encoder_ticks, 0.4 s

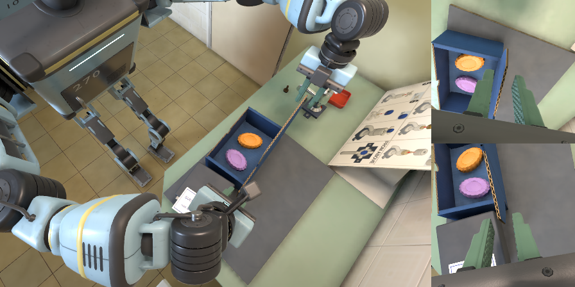R joints 123 16 -79 48 -63 82 -59, 664 -54 172, -2 61 -79, 100 3 0, 24. L joints 134 29 -90 51 106 -98 -63, 655 258 198, 1 -20 -98, 100 4 0, 24. Torso joints 375. Base. Camera 686 -175 672, -25 35 -90, 78 63 3
3447,2231,1144,2598,1332,2976,1375,24,3568,2377,1023,2628,3254,932,1328,24,375,0,0,2048

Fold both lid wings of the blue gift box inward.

3423,2217,1136,2608,1322,2943,1381,24,3550,2387,1000,2661,3263,971,1342,24,376,0,0,2048
